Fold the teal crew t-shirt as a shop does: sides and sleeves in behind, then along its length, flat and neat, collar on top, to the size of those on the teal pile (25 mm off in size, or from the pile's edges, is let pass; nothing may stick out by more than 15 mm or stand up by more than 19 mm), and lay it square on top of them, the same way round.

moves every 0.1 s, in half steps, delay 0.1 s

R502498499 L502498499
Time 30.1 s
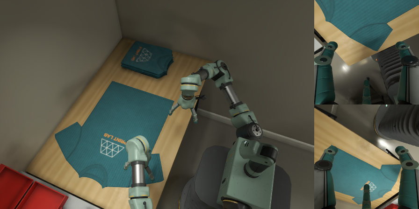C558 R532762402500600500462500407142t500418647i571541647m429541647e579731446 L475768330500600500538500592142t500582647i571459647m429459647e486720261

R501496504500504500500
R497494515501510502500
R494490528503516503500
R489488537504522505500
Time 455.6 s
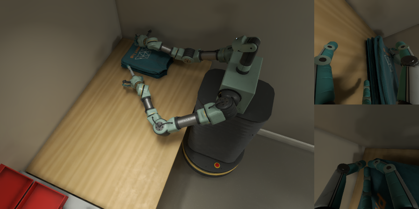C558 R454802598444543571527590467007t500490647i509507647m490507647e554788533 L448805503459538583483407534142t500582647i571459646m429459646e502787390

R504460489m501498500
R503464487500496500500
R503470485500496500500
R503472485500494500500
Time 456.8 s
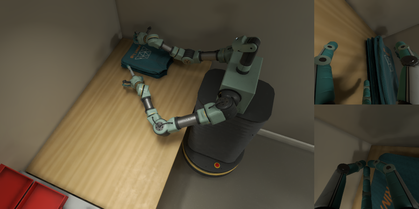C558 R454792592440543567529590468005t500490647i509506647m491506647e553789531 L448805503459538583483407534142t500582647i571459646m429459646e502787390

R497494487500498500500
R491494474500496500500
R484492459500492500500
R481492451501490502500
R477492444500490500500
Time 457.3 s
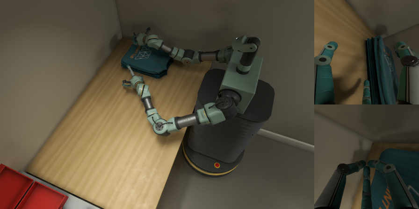C558 R451791588438543566529590469005t500490647i509506647m491506647e553789530 L448805503459538583483407534142t500582647i571459646m429459646e502787390

R476494439498488501500
R474492436498488501500
R473494432500486500500
R473494432500486500500
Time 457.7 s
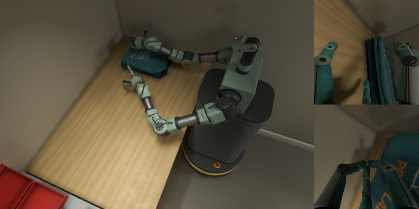C558 R447791577433543561531590471005t500490647i509506647m491506647e551789526 L448805503459538583483407534142t500582647i571459646m429459646e502787390

R473494432500484500500
R471496433501484502500
R473496435501484502500
R474500439500484500500
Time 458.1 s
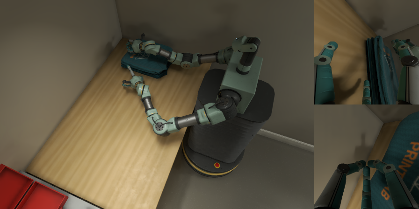C558 R441790566428542555533591474005t500490647i509506647m491506647e550789522 L448805503459538583483407534142t500582647i571459646m429459646e502787390

R476500442500482500500
R478502448500482500500
R482504453498484501500
R484506459500484500500
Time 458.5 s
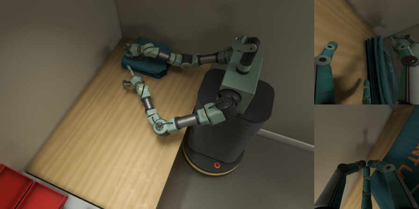C558 R436791556423542548536591478005t500490647i509506647m491506647e549788519 L448805503459538583483407534142t500582647i571459646m429459646e502787390

R485506463498484501500e495494491
R489508470500484500500
R493508475498486501500
R495508481500486500500
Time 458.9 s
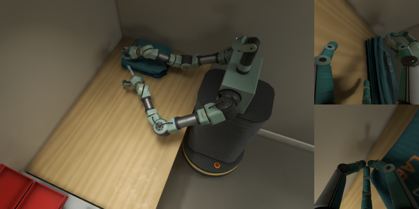C558 R433793549419542541538591481005t500490647i509506647m491506647e548788517 L448805503459538583483407534142t500582647i571459646m429459646e502787390

R497508487500486500500
R498508491500488500500
R501510494500490500500
R502508496500492500500
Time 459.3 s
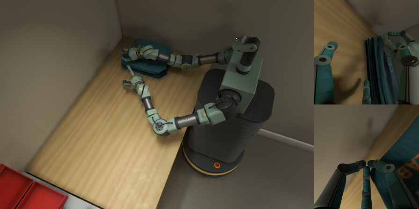C558 R432795546416542534539591484005t500490647i509506647m491506647e549789518 L448805503459538583483407534142t500582647i571459646m429459646e502787390

R503506497500492500500
R504502499
hold
hold
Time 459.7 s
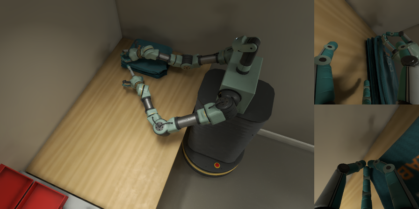C558 R431796546415542531540591486005t500490647i509506647m491506647e550790519 L448805503459538583483407534142t500582647i571459646m429459646e502787390

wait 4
R503502500
R503506500
R503510500
R506510501
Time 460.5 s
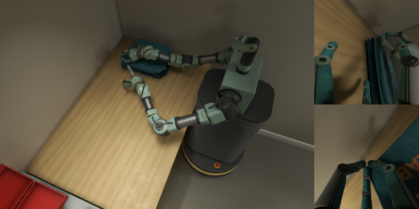C558 R431797546415542531540591486005t500490647i509506647m491506647e550790519 L448805503459538583483407534142t500582647i571459646m429459646e502787390

R506510501
R506510501
R503510500
R503510500
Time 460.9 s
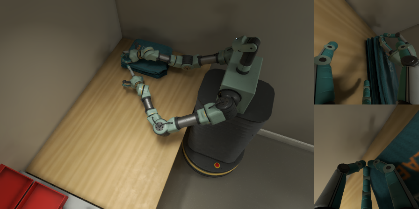C558 R431800546415542531540591486005t500490647i509506647m491505647e550791519 L448805503459538583483407534142t500582647i571459646m429459646e502787390

R503510500
R504510499
R504510499
R504510499
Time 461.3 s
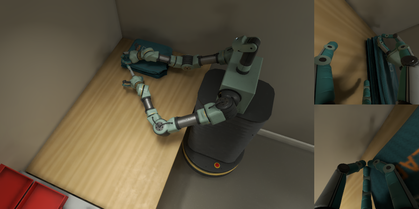C558 R431802546415542531540591486005t500490647i509506647m491505647e550791519 L448805503459538583483407534142t500582647i571459646m429459646e502787390

R504510502i499499500m501500499
R504512502
R504512499
R504512499
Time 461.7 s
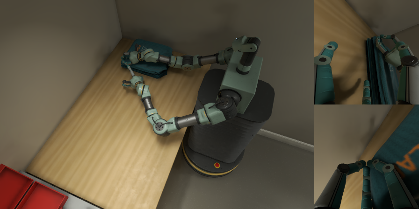C558 R431804546415542531540591486003t500490647i509504646m492504646e551792519 L448805503459538583483407534142t500582647i571459646m429459646e502787390

R504512499i500501500
R504514499i500502500m499502501
R503516500i500503500
R503518500i500504501m499504502
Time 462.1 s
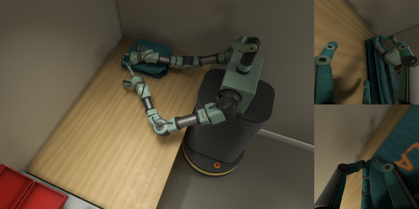C558 R431805546415542531539591486002t500490647i509502646m492502645e551792519 L448805503459538583483407534142t500582647i571459646m429459646e502787390

R503498500500500500500i500505501
Ri500506502m498506503
Ri499507502m498507502
Ri499507501
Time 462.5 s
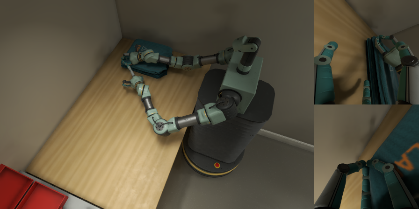C558 R431805546415542531539591486003t500489647i509503647m492503646e551792519 L448805503459538583483407534142t500582647i571459646m429459646e502787391

Rm498506502
hold
hold
Rm498505501
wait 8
Rm498505502
hold
Ri500504501
hold
hold
Ri500504500
hold
hold
hold
hold
Rm498505501
hold
hold
Ri501504501
hold
R504500499
R506492501
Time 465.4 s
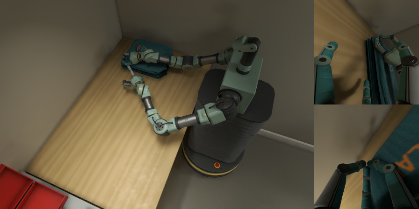C558 R431805546415542531539591486004t500490647i509505646m491505646e551792520 L448805503459538583483407534142t500582647i571459646m429459646e502787390

R507482499
R508472501m498504502
R510464500498502501500i500502501
R513456500i500500501m499501501
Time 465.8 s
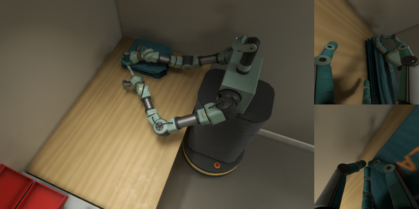C558 R431803546415542531540591486007t500490647i509508647m490508647e551792520 L448805503459538583483407534142t500582647i571459646m429459646e502787390

R517454499498504501500i500497500m501498500
R521452501m502496499
R524454501501504502500
R528456503m501498499
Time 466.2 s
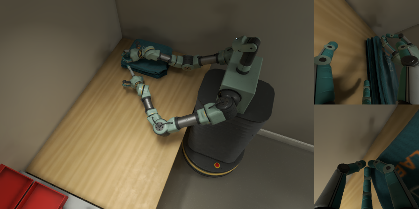C558 R434796546415542532539591485007t500490647i509506647m490508648e551792520 L448805503459538583483407534142t500582647i571459646m429459646e502787390

R532458505500504500500
R535460505
R538462505500504500500
R539466504
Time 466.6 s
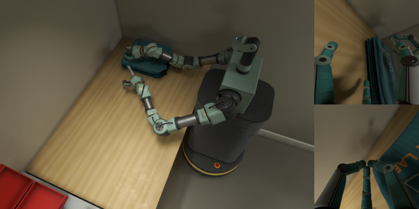C558 R438789547416542534538591484005t500490647i509506647m491506647e552794520 L448805503459538583483407534142t500582647i571459646m429459646e502787390

R541470503e507516492
R539474504500502500500
R537478504
R534480504500502500500
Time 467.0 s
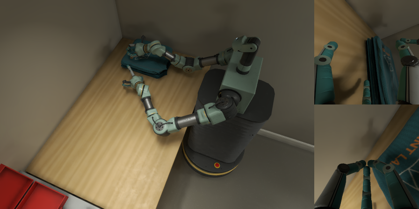C558 R445784547416541535538591484005t500490647i509506647m491506647e553797519 L448805503459538583483407534142t500582647i571459646m429459646e502787390

R527486504
R515490503501502502500
R507494502
hold
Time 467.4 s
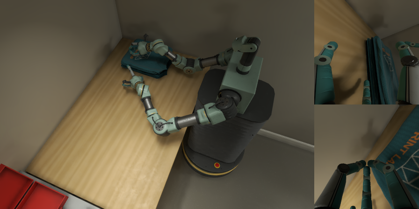C558 R449782548416541536538591483005t500490647i509506647m491506647e555799518 L448805503459538583483407534142t500582647i571459646m429459646e502787390

hold
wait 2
B497500500
B490501500
B480503500
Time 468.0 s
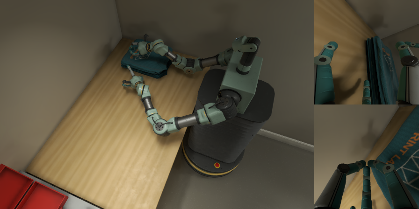C558 R449782548416541537537591484005t500490647i509506647m491506647e555799518 L448805503459538583483407534142t500582647i571459646m429459646e502787390

B470504500
B460505500
B452506500
B445507500
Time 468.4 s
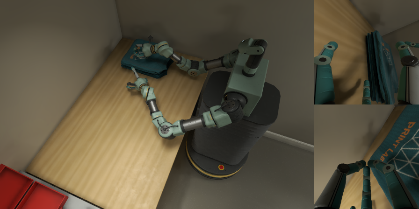C558 R459782542416541536537591484005t500490647i509506647m491506647e565800512 L458805497459538583483407534142t500582647i571459646m429459646e512787384

B439508500
B434508499
B430509499
B429509500
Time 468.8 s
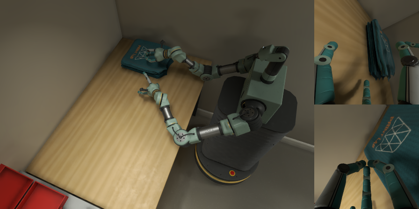C558 R480782529416541537537591484005t500490647i509506647m491506647e586800499 L480805484459538583483407534142t500582647i571459646m429459646e534787371

B429509500
B431509500
B434509500
B439508500
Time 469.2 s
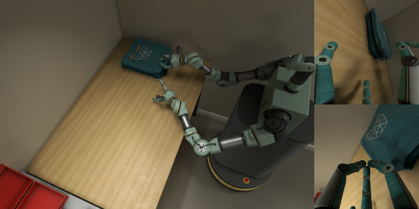C558 R506782514416541537537591484005t500490647i509506647m491506647e612799484 L505805469459538583483407534142t500582647i571459646m429459646e559787356

B444507500
B451506500
B460505500
B470503500
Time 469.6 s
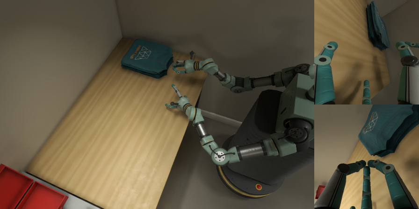C558 R527782501416541537537591484005t500490647i509506647m491506647e632799472 L526805457459538583483407534142t500582647i571459646m429459646e579787344

B480502500
B490501500
hold
hold
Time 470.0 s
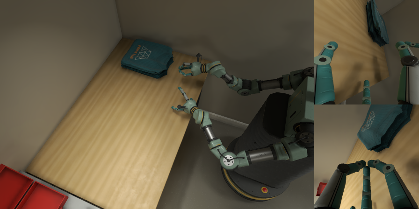C558 R535782497416541537537591484005t500490647i509506647m491506647e640799467 L534805452459538583483407534142t500582647i571459646m429459646e587787340

hold
hold
hold
hold
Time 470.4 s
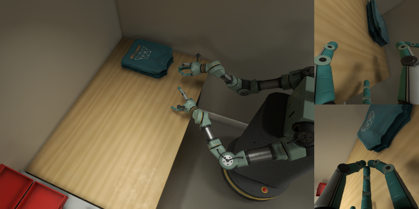C558 R534782497416541537537591484005t500490647i509506647m491506647e640799467 L533805452459538583483407534142t500582647i571459646m429459646e587787339

hold
hold
hold
hold
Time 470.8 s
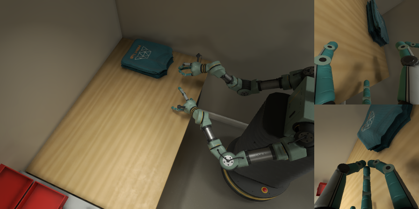C558 R535782497416541537537591484005t500490647i509506647m491506647e640799467 L534805452459538583483407534142t500582647i571459646m429459646e587787339

R506494501t500499500i501500499m499500500 L504492499
R507494502t500490500i508504499m491505500 L505488496500498500500
R507492502501502502500t500482500i515509500m484509500 L503484495
R508490504t500476500i521512500m479512500 L505484493499496498500
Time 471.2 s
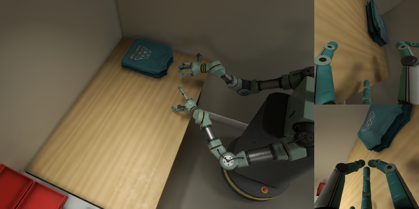C558 R535782497416541537537591484014t500484647i513507646m487508647e640799467 L534804452459538583483407534142t500582647i571459646m429459646e587787339

R508488504501504502500t500474500i524514500m477513500 L505482493
R510488502t500474500i524514500m476514500 L505478493
R510488502t500474500i524514500m475514500 L504476492498496501500
R510486502500504503500t500475500i524514500m475514500 L505476491
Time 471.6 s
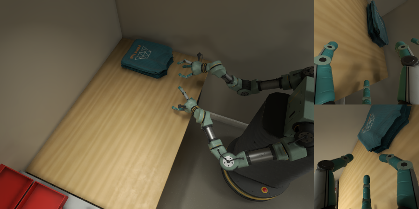C558 R536780498417540538536592484078t500451647i540524647m460523647e640799467 L534802451458538582482408534142t500582647i571459646m429459646e587786338

R511486504t500473499i524514499m476514499 L505474491497496500500
R511486504501504502500t500480500i519511500m481511499 L505474491499496498500
R512486506501504502500i512506499 L505472491499494498500
R512484506501504502500t500496500 L505472491499494498500
